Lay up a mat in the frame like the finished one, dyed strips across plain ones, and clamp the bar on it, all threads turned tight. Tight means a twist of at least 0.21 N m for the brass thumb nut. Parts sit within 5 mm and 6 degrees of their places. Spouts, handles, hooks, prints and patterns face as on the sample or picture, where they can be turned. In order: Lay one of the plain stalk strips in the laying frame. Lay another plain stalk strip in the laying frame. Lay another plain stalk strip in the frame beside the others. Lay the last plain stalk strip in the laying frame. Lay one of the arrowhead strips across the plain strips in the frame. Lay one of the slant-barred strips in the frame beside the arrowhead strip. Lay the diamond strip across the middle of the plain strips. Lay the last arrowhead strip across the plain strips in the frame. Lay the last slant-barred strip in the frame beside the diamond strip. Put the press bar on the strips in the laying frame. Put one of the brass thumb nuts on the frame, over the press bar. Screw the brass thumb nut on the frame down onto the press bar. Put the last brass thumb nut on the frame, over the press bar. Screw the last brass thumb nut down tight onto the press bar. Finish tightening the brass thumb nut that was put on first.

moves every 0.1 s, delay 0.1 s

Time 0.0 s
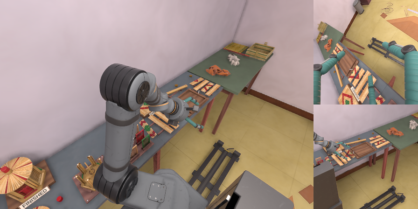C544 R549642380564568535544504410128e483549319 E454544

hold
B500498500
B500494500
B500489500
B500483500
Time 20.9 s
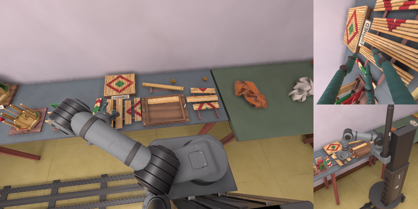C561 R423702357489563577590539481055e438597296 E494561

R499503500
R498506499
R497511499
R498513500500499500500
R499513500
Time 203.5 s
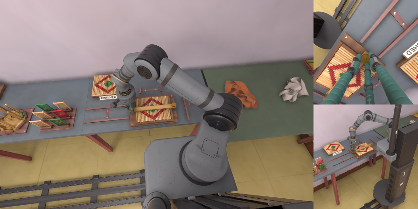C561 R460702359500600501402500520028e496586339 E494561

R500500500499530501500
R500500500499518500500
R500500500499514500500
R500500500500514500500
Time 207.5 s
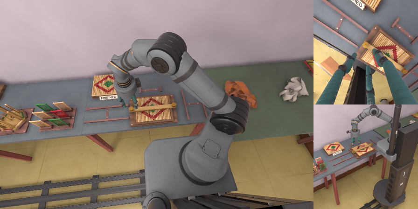C561 R464678354500600501511499599060e507571331 E494561

hold
hold
hold
hold
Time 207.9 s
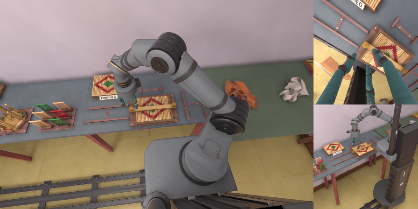C561 R464678354500600500511500599060e507571331 E494561

hold
hold
hold
hold
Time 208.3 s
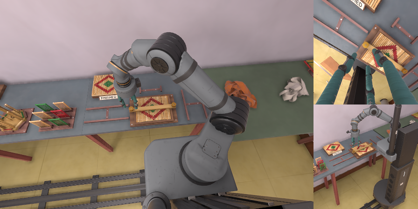C561 R464678354500600500511500599060e507571331 E494561

done
